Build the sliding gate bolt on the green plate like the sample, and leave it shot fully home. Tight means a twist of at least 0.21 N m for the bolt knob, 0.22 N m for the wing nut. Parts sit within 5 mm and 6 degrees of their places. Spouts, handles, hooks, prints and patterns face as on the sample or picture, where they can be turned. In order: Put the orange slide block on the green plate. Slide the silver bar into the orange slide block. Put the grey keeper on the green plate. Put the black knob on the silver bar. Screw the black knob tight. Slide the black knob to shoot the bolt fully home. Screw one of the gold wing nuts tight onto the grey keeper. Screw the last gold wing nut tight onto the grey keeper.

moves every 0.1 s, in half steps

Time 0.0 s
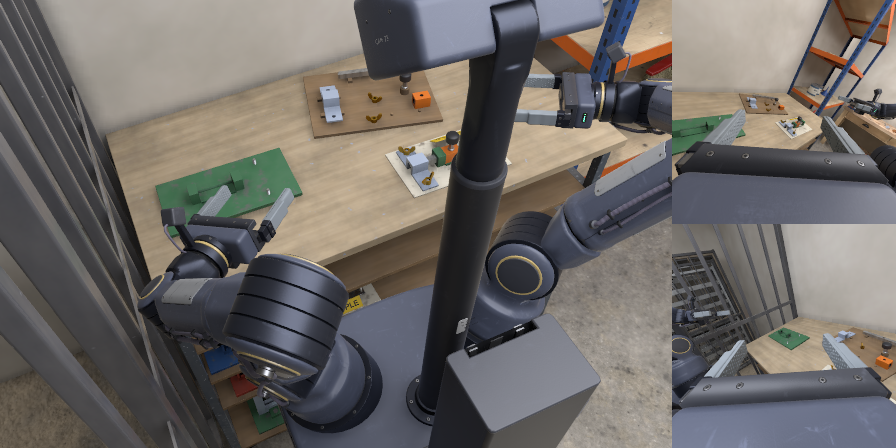C551 R569673463402507520521515597110e618627386 L462672410539507592589470465110e484616320

R498500499 L498500499
B502495503
B506483510
R502500504 B510468519
B514458525
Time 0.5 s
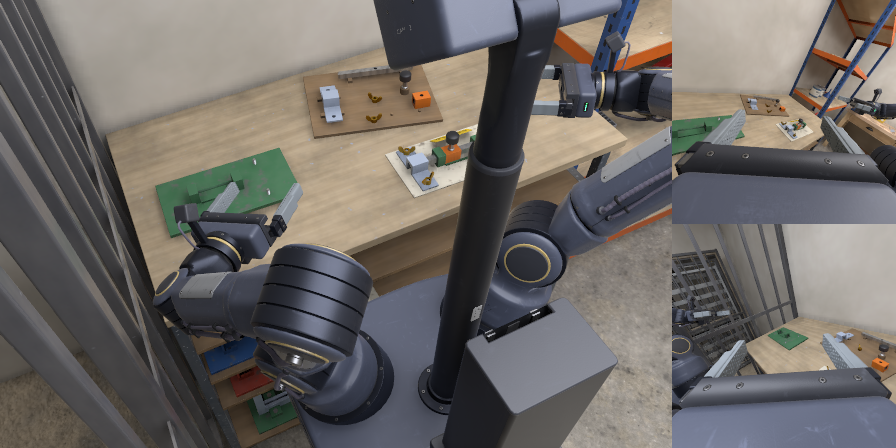C551 R572673471402507517517515597110e623627394 L467673414535507593590470468110e491616324

B516455527
B515458524
B510470518
B504486509
B500497505
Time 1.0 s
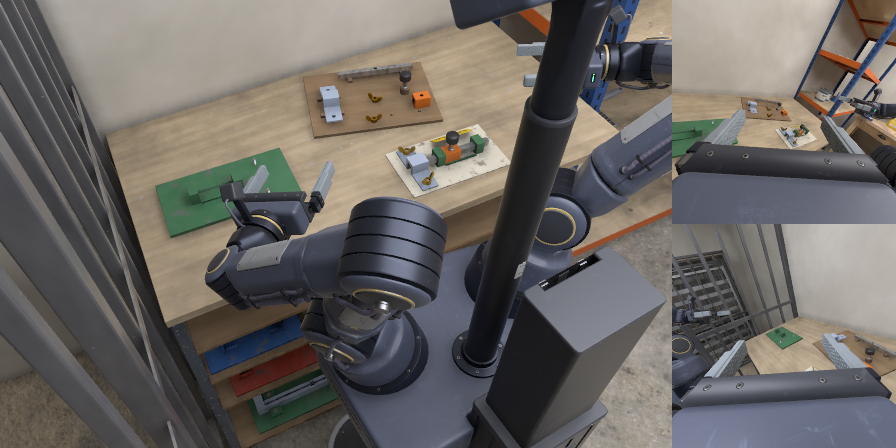C551 R577673486401507510511515598110e634627414 L476672422529507595592470474110e508616335

B498499508
B497496515
B495494522
B494492529
B493490536
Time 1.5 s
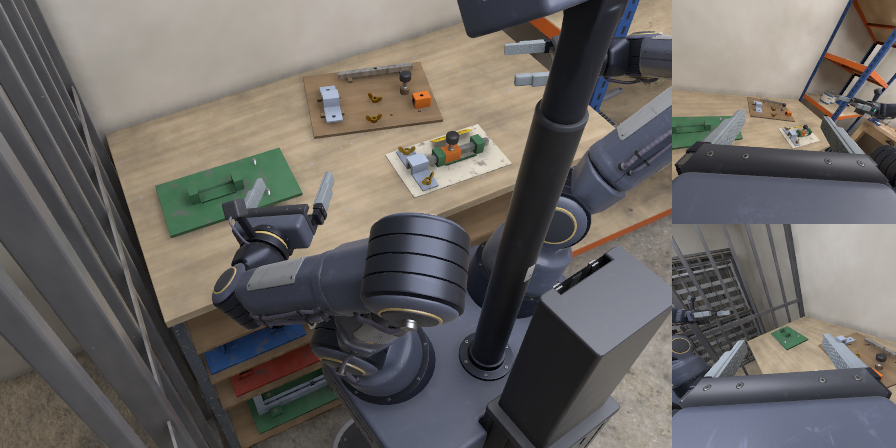C551 R572673487400507502503515599110e634627420 L476673415521507597594470482110e514616332

B492489542
B490487548
B489486554
B488484560
B488483565
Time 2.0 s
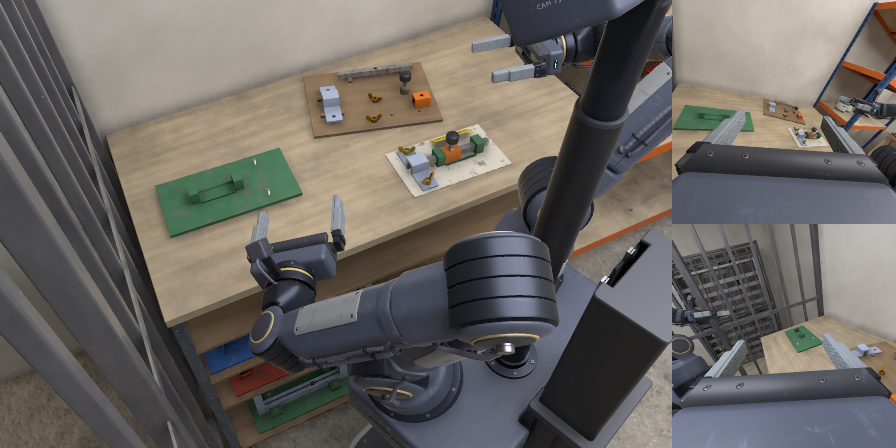C551 R559673489402507482483515597110e634627435 L480673400501507600596470501110e532616326

B487482569
B486481572
B485479575
B485478579
B485478581
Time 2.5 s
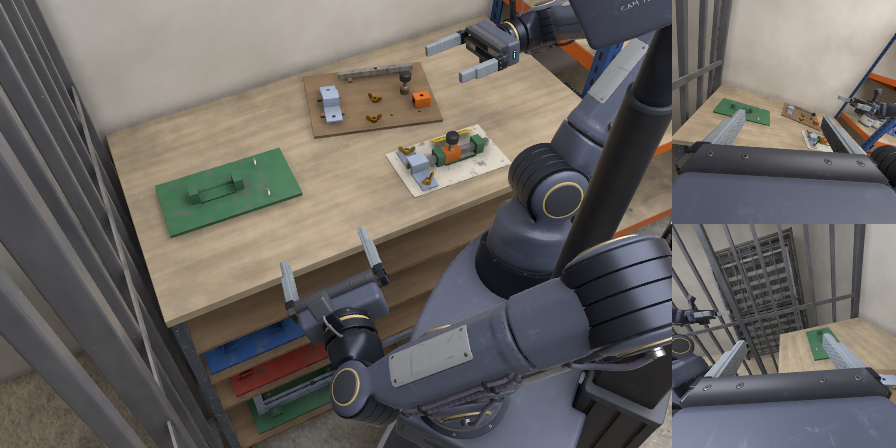C551 R540673488411507455456515589110e628627457 L489672380473507596591470528110e560616324

B484478584
B484478583
B484478583
B484477584
B485478582
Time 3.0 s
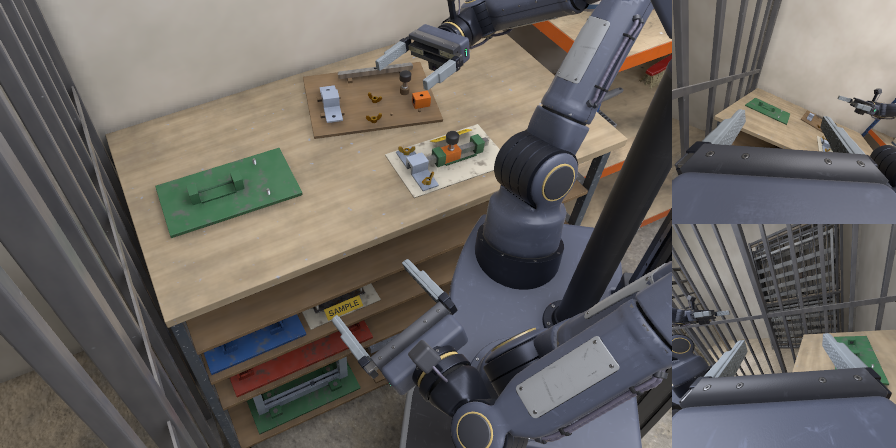C551 R520673480430507429430515570110e613627478 L507672362444507583578470555110e591616331

B485478581
B485478580
B485479577
B486481572
B486482570
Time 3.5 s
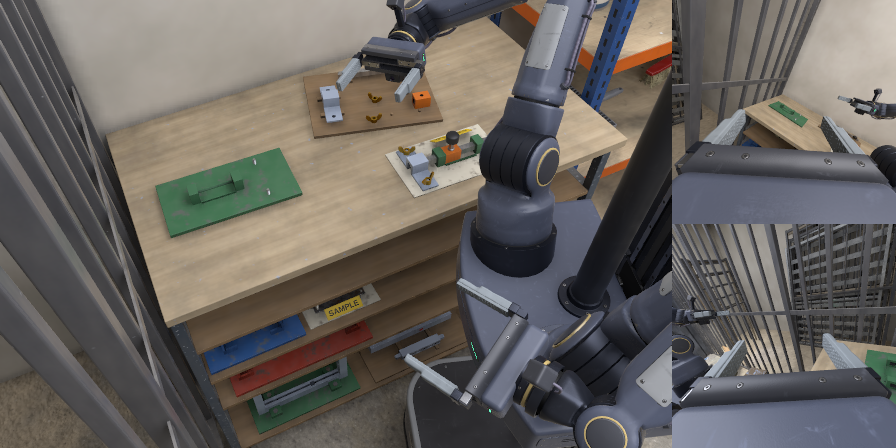C551 R505673468454507412413515547110e595627493 L526672351423507563559470575110e617616346

B487482566
B488484560
B490486554
B491487550
B491488544
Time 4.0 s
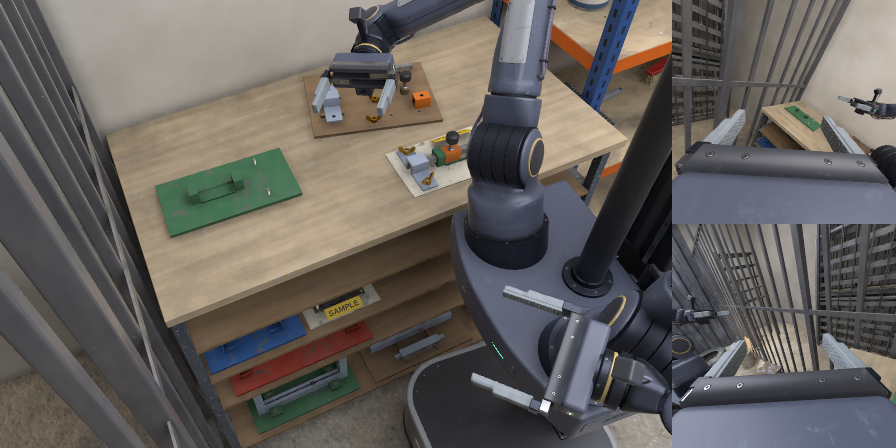C551 R496673457474507404405515527110e578627500 L542673346411507545541470586110e633616362

B492490537
B494492531
B495494524
B496496517
B498498510
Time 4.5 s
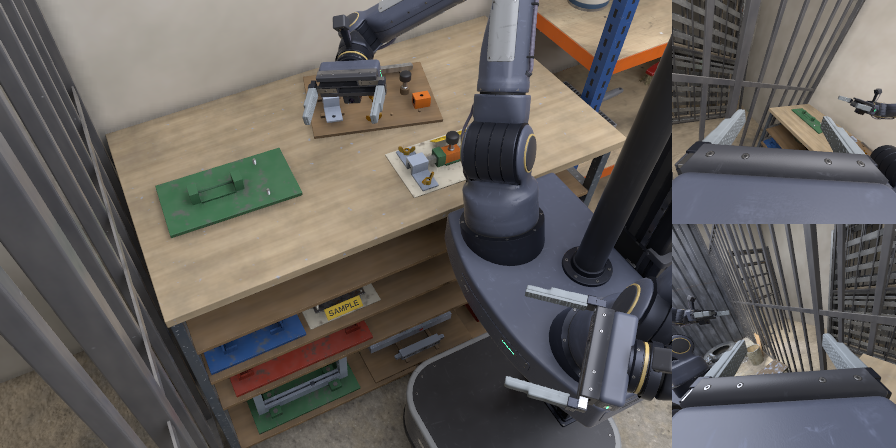C551 R494673451483507402403515518110e570627503 L550672346407507536533470590110e639616371

hold
hold
hold
hold
R509508516503506499500
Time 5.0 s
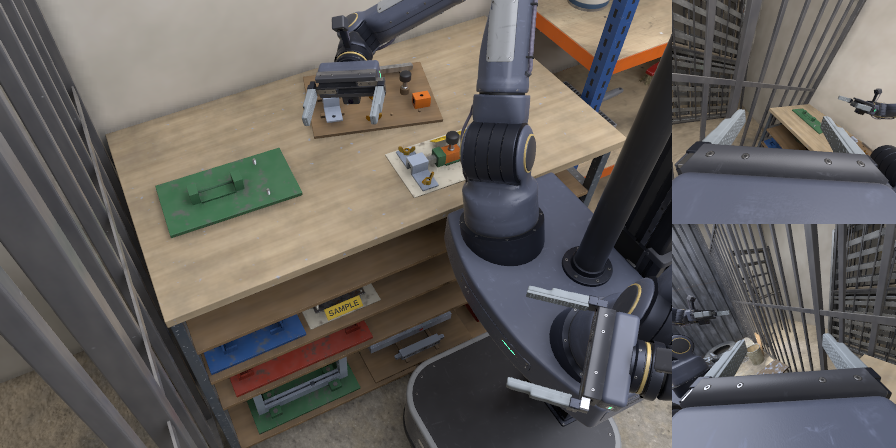C551 R494673451483507402403515518110e569627503 L550673345407507536532470590110e639616371

R517518536507512500460
R528528558509520501460
R536536572512524501460
R541542583514526500460
R539542585516528498460
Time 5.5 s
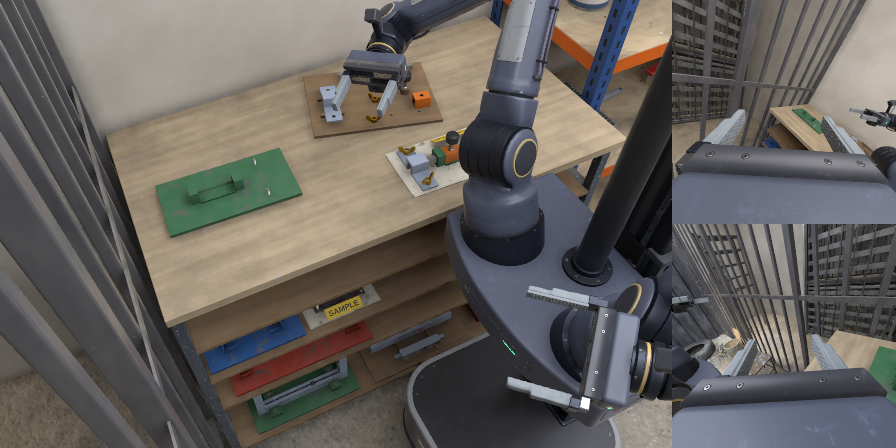C551 R503683470462517409409512540072e581626499 L550672345407507536532470590110e639616371

R538542583514528497466
R538544586515528496500
R538546586513528495500
R539546585513528495500
R539544585513526495500
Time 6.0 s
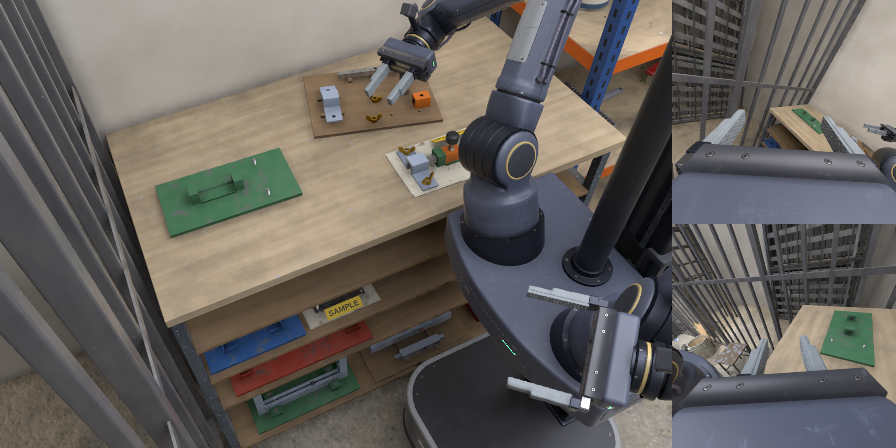C551 R513695494440530425424509564045e592628496 L550672345407507536532470590110e639616371

R540546587514528493500
R538546586513528492500
R539546585513528492500
R539548585513528492500
R541550586511528491500
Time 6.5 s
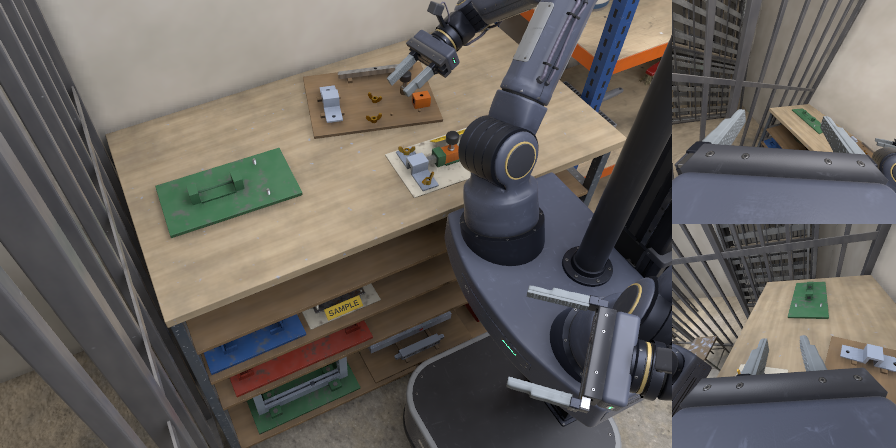C551 R525708518426542447444505583045e599632498 L550672345407507536532470590110e639616371

R541550586511528491500
R539550585509528490500
R539550582509526490500
R540554580509526490500
R539558577508526488500
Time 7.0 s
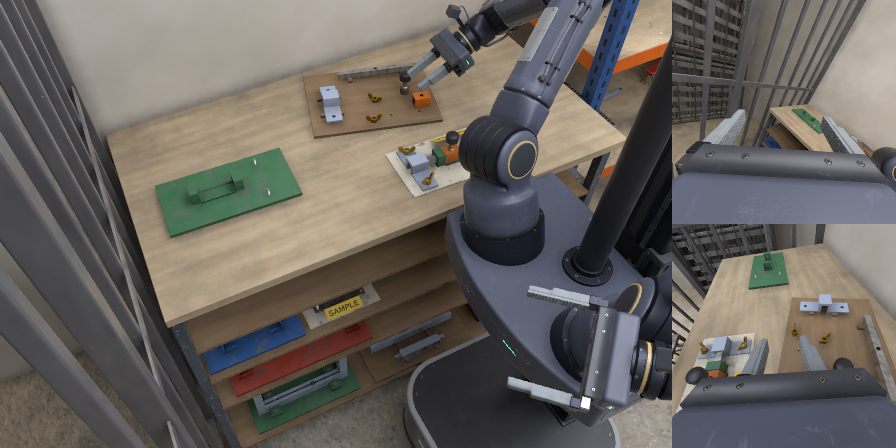C551 R536723541420553471467502594045e605640503 L550672346407507536532470590110e639616371

R534560571507524490500
R526554551506516492500
R515540527503510495500
R505520511
hold
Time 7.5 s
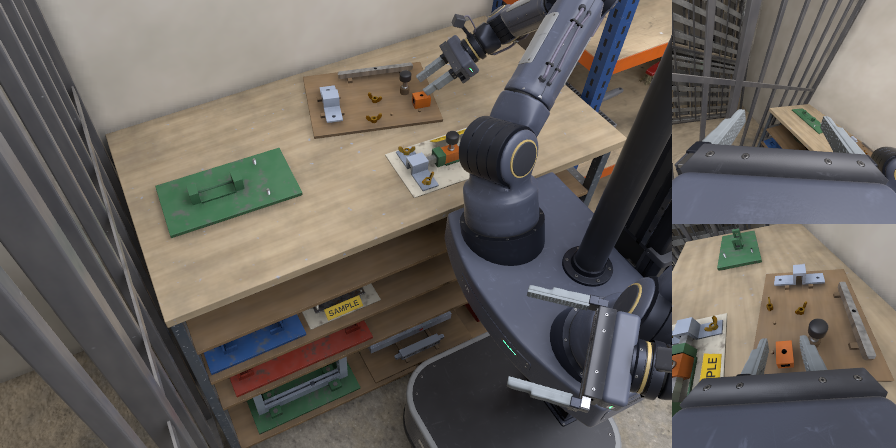C551 R541734551420557482478500597045e608648507 L550672346407507536532470590110e639616371

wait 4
R498496496
hold
hold
hold
R497514498
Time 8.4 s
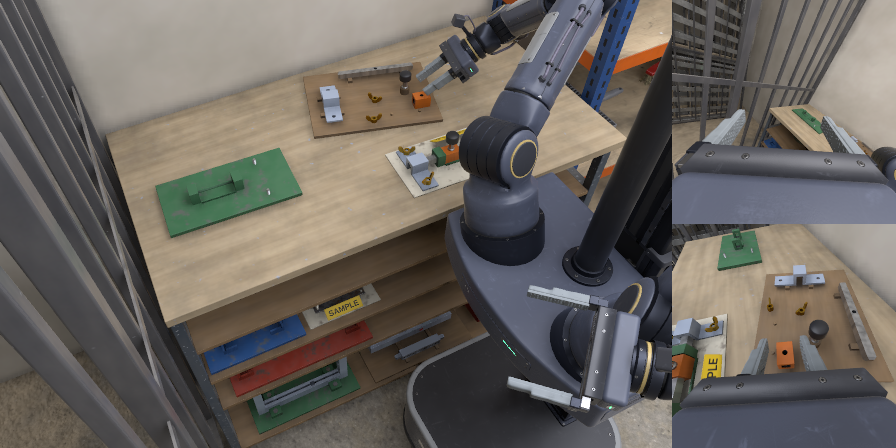C551 R541734551420557482478500598045e608647507 L550672346407507536532471590110e639616371

R495528497
R495534497501500498500
R497532498
R499530497
R499524497
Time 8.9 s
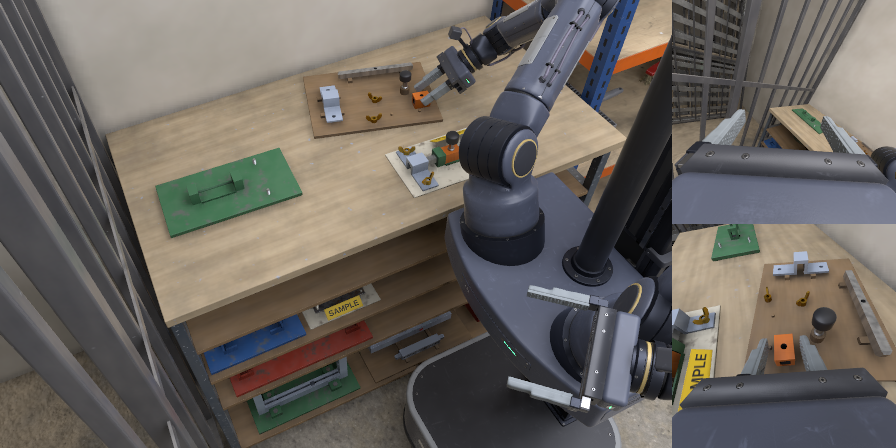C551 R541742550420558482478500597045e609653510 L550672346407507536532470590110e639616371

R498512499
hold
hold
R499498497500500500460
R499500497500500500460
R499500497500500500460
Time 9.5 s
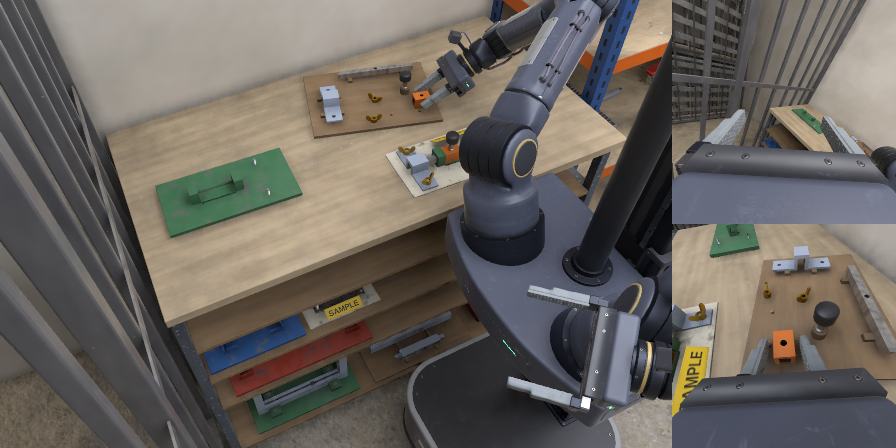C551 R540744550420558482478500597039e610654511 L550672346407507536532470590110e639616371

hold
R498498499500500500468
hold
hold
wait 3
R490482493
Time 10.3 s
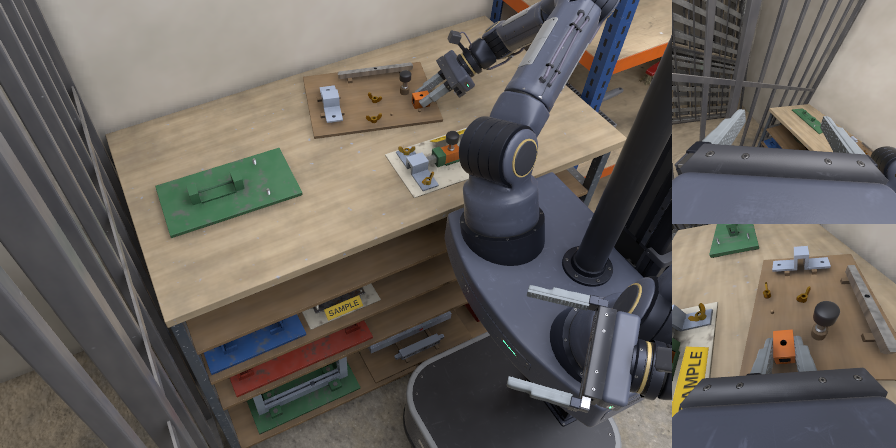C551 R540744550420558482478500597028e609654511 L550672346407507536532471590110e639616371

R478466485500498500500
R454462469
R429466455500496500500
R415472447e463466497
R413478446500496500500
